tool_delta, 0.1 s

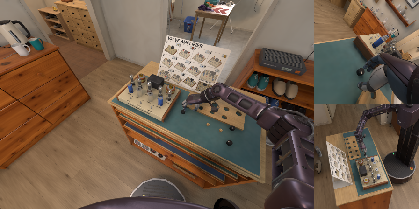R 185 549 396, -1 100 5, -96 -2 28, 36, tips 13 15 104, 20 64 105, 5 64 105, -8 34 55, -18 33 50. Base. Head 5 52. Camera 611, 0 79 62, 100 0 0

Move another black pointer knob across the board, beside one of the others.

R507449494501492506501t500500500i500500500m500500500r500500499l501500500 B500500500
